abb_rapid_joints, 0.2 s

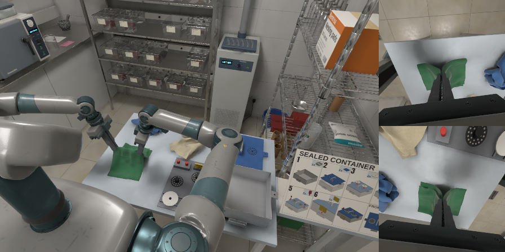R joints 78 10 -86 95 82 -76 -11, 556 122 102, -3 29 -96, -100 -8 0, 3. L joints 95 57 -110 114 96 -60 -33, 545 257 101, 2 -29 -96, 100 8 0, 4. Torso joints 763. Base. Camera -52 -285 912, 71 19 -68, 27 -96 2
T_ROB_R: MoveAbsJ [78.4,10.4,-86.4,94.7,81.9,-76.0,-11.4], vmax, fine, tool0;
T_ROB_R: g_MoveTo 2.8;
T_ROB_L: MoveAbsJ [95.2,57.2,-109.6,113.6,95.7,-60.4,-32.8], vmax, fine, tool0;
T_ROB_L: g_MoveTo 3.7;
Set_torso [763.5];
Set_base [0.0,0.0,0.0];

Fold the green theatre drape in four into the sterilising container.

T_ROB_R: MoveAbsJ [81.1,11.3,-84.6,95.8,84.9,-78.1,-10.9], vmax, fine, tool0;
T_ROB_R: g_MoveTo 3.3;
T_ROB_L: MoveAbsJ [98.1,56.6,-107.9,114.0,98.6,-63.7,-32.0], vmax, fine, tool0;
Set_base [0.0,-0.2,0.0];
